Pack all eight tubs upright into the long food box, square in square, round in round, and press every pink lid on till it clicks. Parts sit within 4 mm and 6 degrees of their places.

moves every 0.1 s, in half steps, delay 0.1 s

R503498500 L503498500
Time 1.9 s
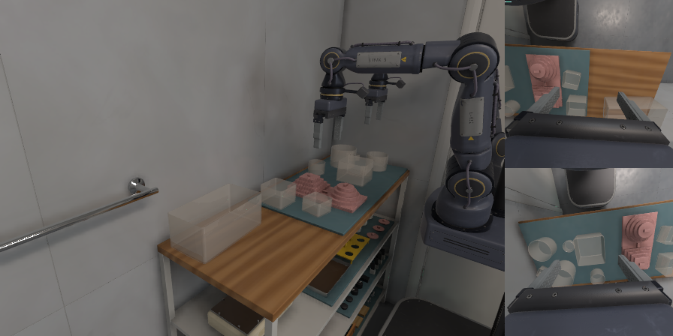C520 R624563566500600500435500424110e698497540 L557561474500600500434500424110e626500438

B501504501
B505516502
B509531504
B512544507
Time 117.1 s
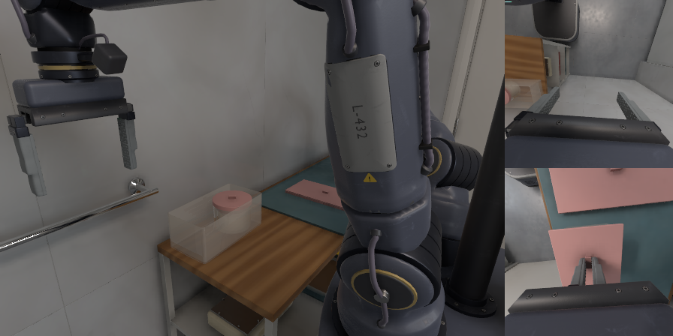C520 R615606553500600500423499564011e597515484 L446539347500600500437500422110e517478314

hold
hold
R496486496500498500500
R489452491500496500500
R471416480500490500500
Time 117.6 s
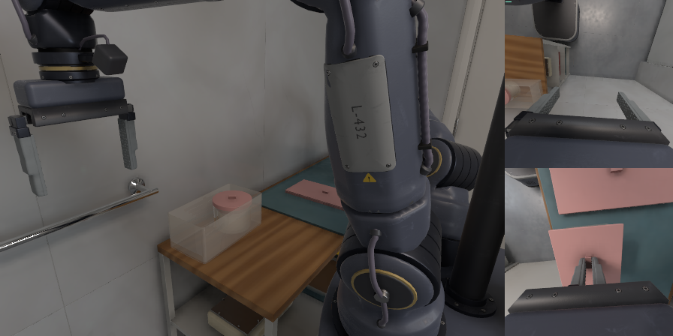C520 R614604553500600500422500563011e597515484 L446539348500600500437500422110e517478314

R454402464500484500500
R430414450500478500500
R418432442500472500500
R408454437500468500500
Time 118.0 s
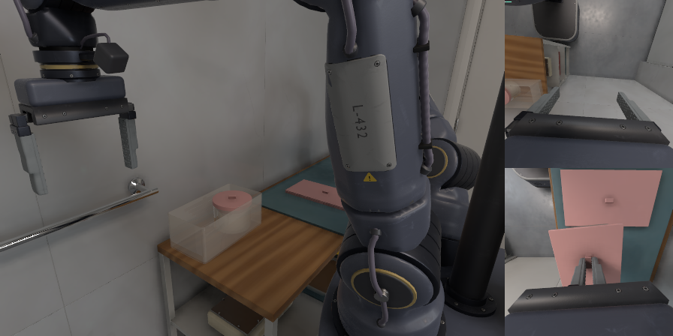C520 R603587545500600500415500553011e594502475 L446539348500600500437500422110e517478314

R407468436501468501500
R404478433500468500500e476462446
R403482431500468500500e475468452
R403486434500468500500
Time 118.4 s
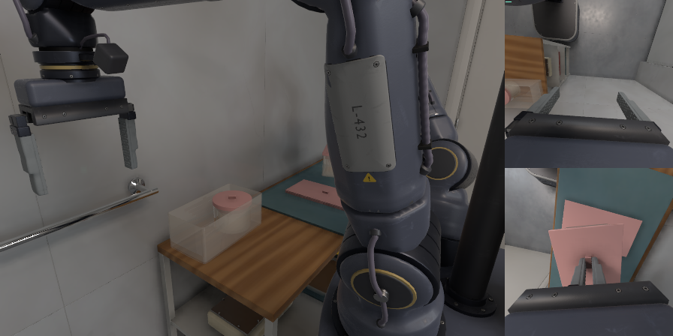C520 R583582532500600500405500531011e589491462 L446539348500600500437500422110e517478314

R403484434499468501500
R404484433499468501500
R403484431500468500500
R406486434500468500500
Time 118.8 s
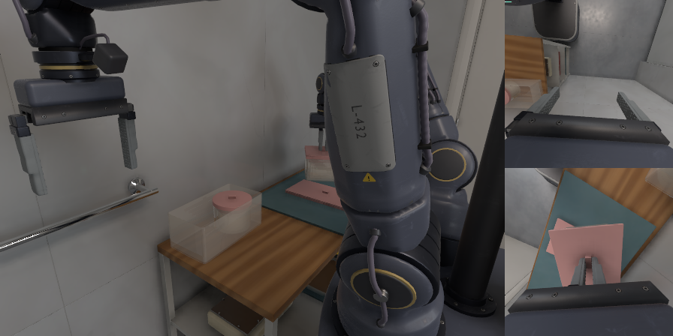C520 R562579519500600500400500509011e586486453 L446539348500600500437500422110e517478314

R404486433500468500500
R403486434499468501500
R404486433499468501500
R407486436500468500500
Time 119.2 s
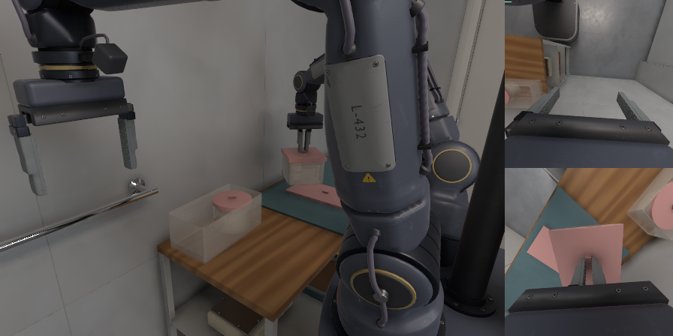C520 R542577505500600500401500485011e582484447 L446539348500600500437500422110e517478314

R406484434501468501500
R403484434500466500500
R407486436500468500500
R407486436500468500500e452514476
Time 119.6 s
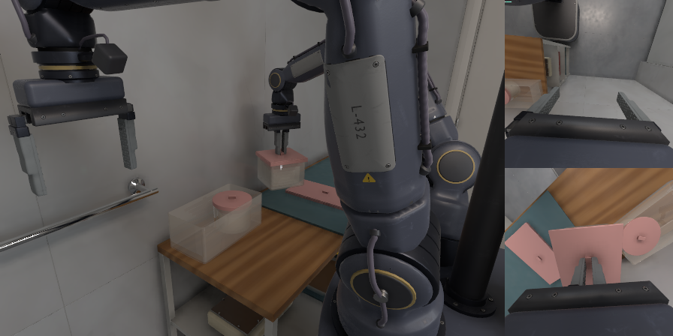C520 R521575492501600500408501462011e575485442 L446539348500600500437500422110e517478314

R407486436500468503500
R404486433499468501500
R404486433500468500500
R406486434500466500500
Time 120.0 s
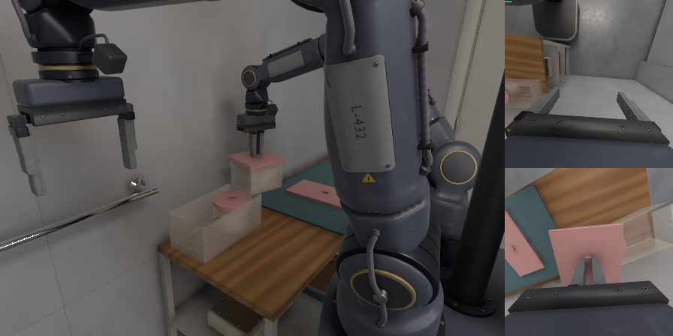C520 R501572478501600500419500442011e565488438 L446539348500600500437500422110e517478314

R404488436501466501500
R410494439501470501500
R419498444500474500500
R438506456499478501500
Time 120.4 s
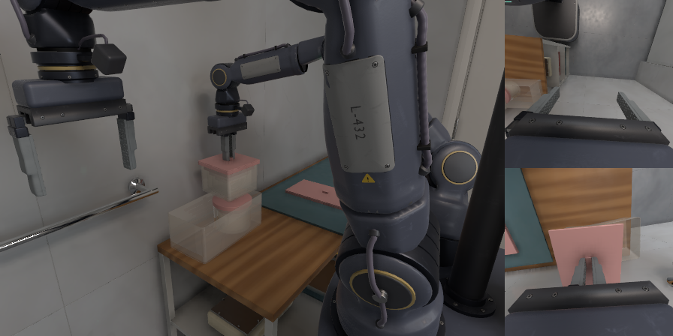C520 R481571465501600501435501424011e553495434 L446539347500600500437500422110e517478314

R462510473500486503500
R484508488
R497500497500498500500
hold
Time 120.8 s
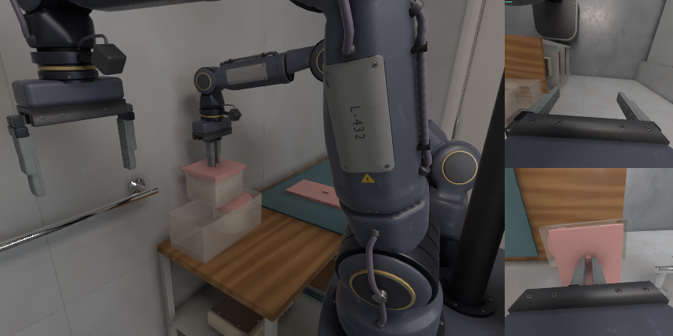C520 R473573460500600501441501419011e546501432 L446539347500600500437500422110e517478314

hold
R504496499
hold
R497494494
R489490485
R479492471
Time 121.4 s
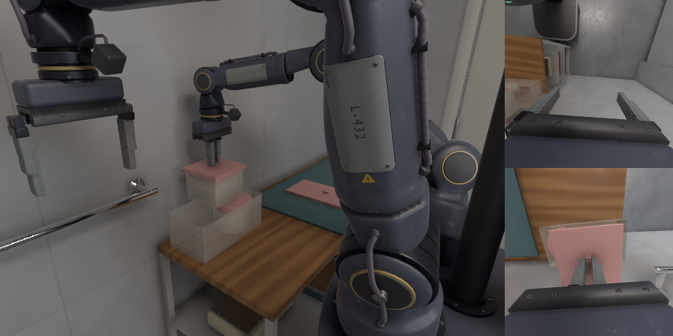C520 R473573460500600500442501419011e546502432 L446539347500600500437500422110e517478314

R468502456
R467518454499498501500
R475530466
R487538482
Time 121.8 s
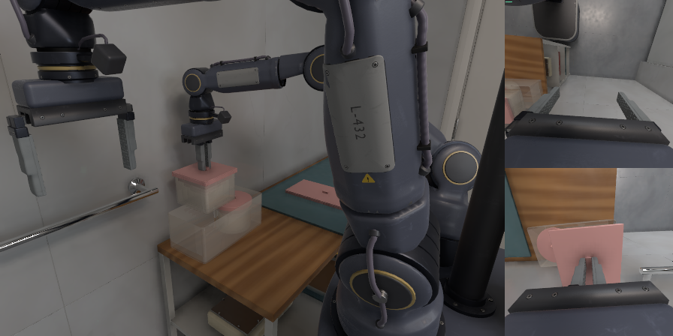C520 R467574452500600500442500419011e541506429 L445539347500600500437500422110e517478314

R497540494
R503544500
R506552500
R506560500
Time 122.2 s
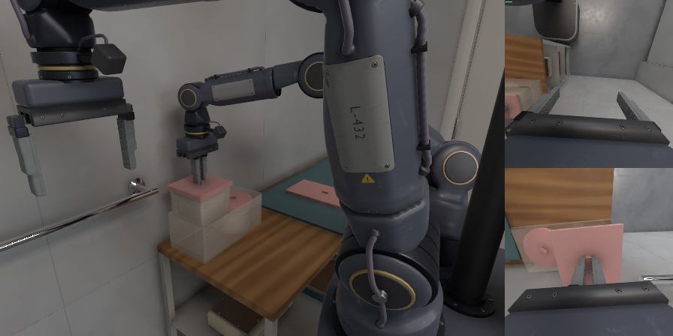C520 R464584450500600500442500418011e539509429 L446539348500600500437500422110e517478314

R504564502
R504564502
R503560500
R504548499
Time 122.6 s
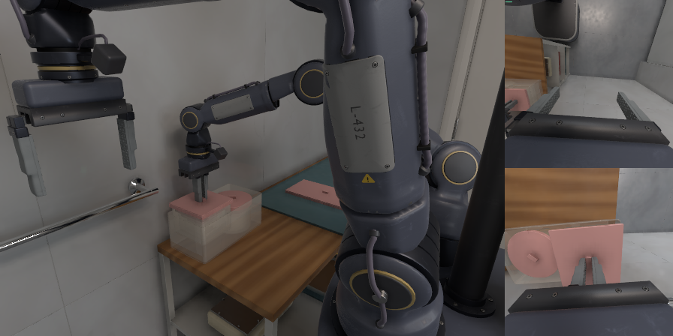C520 R465598450500600500442500418011e536513429 L445539347500600500437500422110e517478314

R504534499
R503522500
R503510500
R503504500500502500510
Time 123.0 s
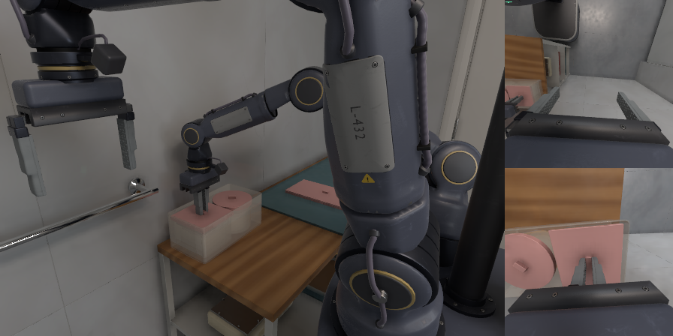C520 R465607449500600500442500418011e534517430 L445539347500600500437500422110e517478314

R503500500500502500505
hold
hold
hold
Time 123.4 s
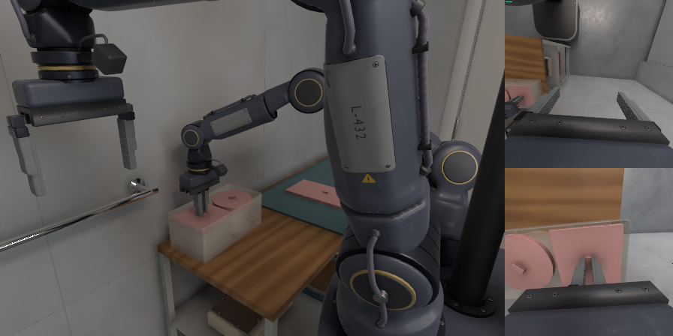C520 R465607449500600500442500419011e534517430 L446539347500600500437500422110e517478314

hold
R504492502500500500512
R504484502
R503480500
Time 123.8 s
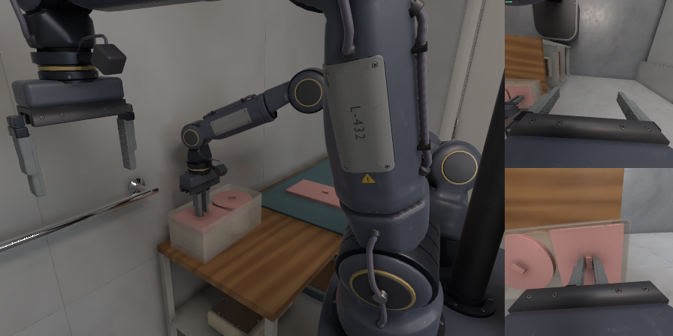C520 R465607450500600500442500419017e534517430 L445539347500600500437500422110e517478314

hold
hold
hold
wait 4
R504498502e497502494
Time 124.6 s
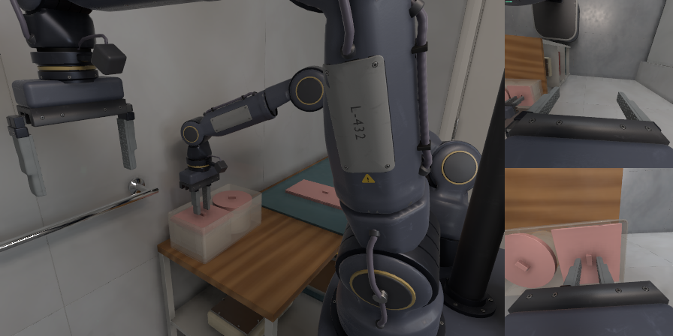C520 R465605450500600500442500419028e535516430 L446539347500600500437500422110e517478314

hold
hold
hold
R518478511500506500512
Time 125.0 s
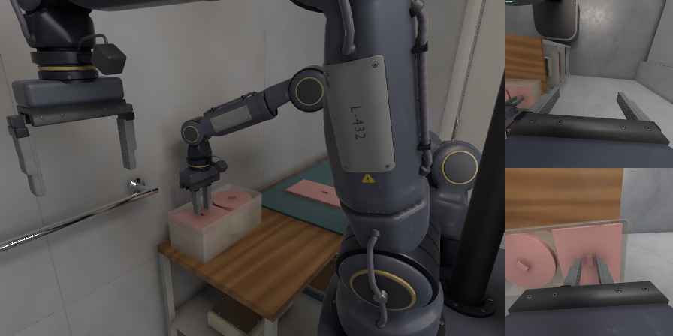C520 R465605450500600500442500419028e534516429 L446539347500600500437500422110e517478314

R536458524500512500500
R557456542500522500500
R577472555500532500500
R586486565500536500500
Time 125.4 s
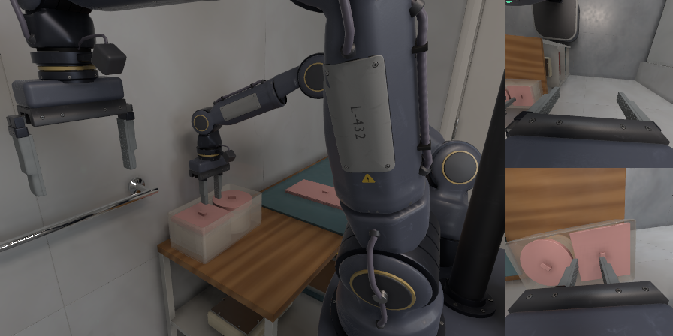C520 R473598456500600500433500426040e539509430 L446539347500600500437500422110e517478314

R589494565500538500500
R589502565500538500500
R589506565500538500500
R589508565500536500500
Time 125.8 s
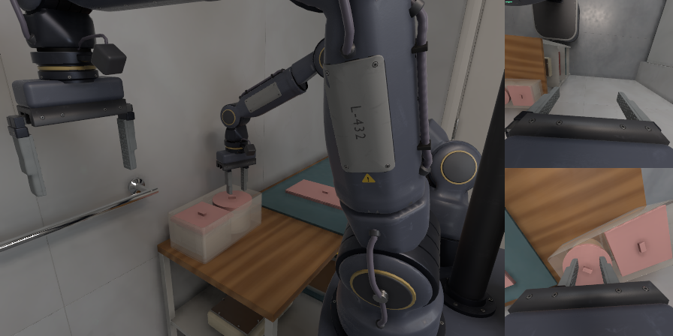C520 R491598469500600500415500447040e549500435 L446539347500600500437500422110e517478314

R586508565500536500500
R589506565500538500500
R589506565501536499500
R590508567501536499500
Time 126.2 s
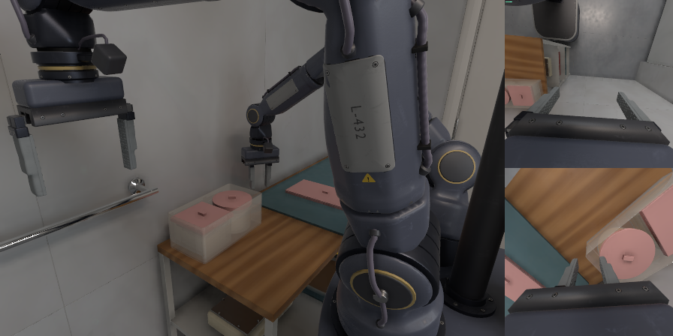C520 R509599483499600500404499472040e557495441 L446539348500600500437500422110e517478314

R589508565500536500500e523496525
R587508564500538500500
R587508564500538500500
R587508564500536500500
